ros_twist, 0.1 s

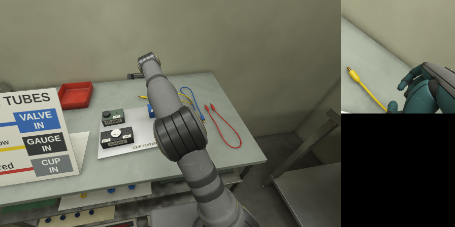R 625 111 103, 4 1 -100, 95 -31 3, 13, tips 14 21 91, 14 57 91, 5 37 62. Base. Head -10 46. Camera 19 145 558, 68 -12 -72, -17 -98 0

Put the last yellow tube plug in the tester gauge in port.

twist: {linear: {x: 0.110, y: 0.083, z: -0.101}, angular: {x: 0.65, y: -0.28, z: -0.06}}
gripper: {position: 0.013}
thumb: {thumb_x: 0.000, thumb_y: 0.000, thumb_z: 0.000}
index: {index_x: 0.000, index_y: 0.000, index_z: 0.000}
middle: {middle_x: 0.000, middle_y: 0.000, middle_z: 0.000}
cmd_vel: {linear: {x: 0.000, y: 0.000}, angular: {z: 0.00}}
head: {pan: 0.00, tilt: 0.00}
